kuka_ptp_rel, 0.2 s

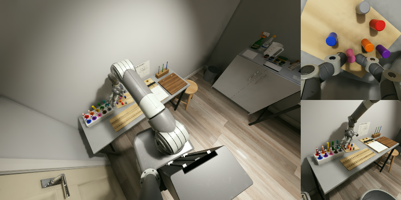R joints -14 68 0 70 -6 52 -129, 689 187 798, -6 8 -99, -57 82 10, 15, tips 0 -20 176, 30 122 160, 0 18 179, -30 125 157. Torso joints 848. Base. Camera 3 129 1703, 48 -21 -85, -40 -92 0

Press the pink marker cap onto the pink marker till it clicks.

PTP_REL {A1 0.01, A2 -0.09, A3 0.01, A4 0.04, A5 -0.03, A6 0.06, A7 -0.01}
GRIP(0.0)
SET_thumb({thumb_x 0.0, thumb_y 3.0, thumb_z -2.7})
SET_index({index_x 0.0, index_y -2.5, index_z 2.4})
SET_middle({middle_x 0.0, middle_y -6.8, middle_z -4.0})
SET_ring({ring_x 0.0, ring_y -3.2, ring_z 2.9})
